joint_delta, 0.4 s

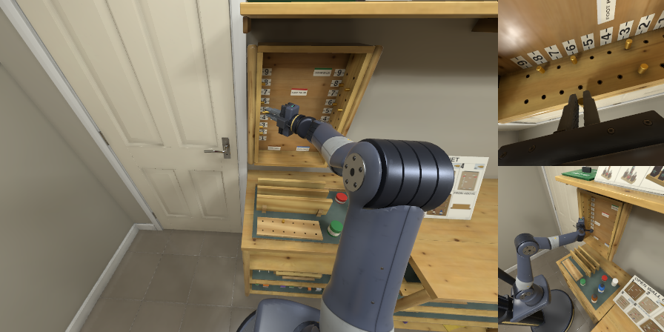R joints -9 35 69 -78 -49 -19, 677 267 1289, 55 84 0, 1 -1 -100, 10. Torso joints 528. Base. Camera 23 176 1563, 73 20 -65, 26 -97 0

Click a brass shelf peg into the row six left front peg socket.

R496549420475510539490 B500500500
